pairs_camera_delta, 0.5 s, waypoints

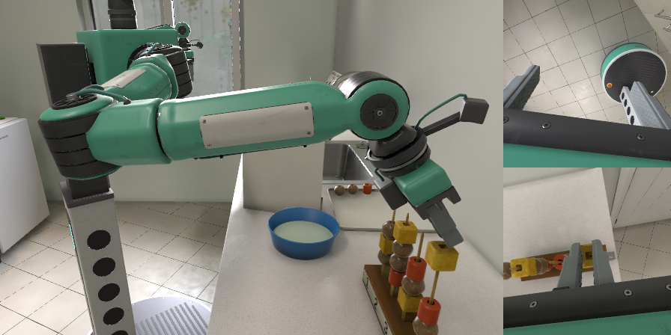R 261 86 466, 58 77 26, -4 35 -94, 13. L -312 -429 1658, 1 93 36, 55 29 -78, 110. Base. Camera 1409, -1 -93 -36

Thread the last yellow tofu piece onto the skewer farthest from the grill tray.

R: position x=+0 y=+50 z=+19 rotation rx=+0.1 ry=+0.0 rz=+0.1 | L: position x=-1 y=+0 z=+0 rotation rx=+0.0 ry=+0.0 rz=-0.1 | base forward=+0 left=+0 turn_left=+0.0
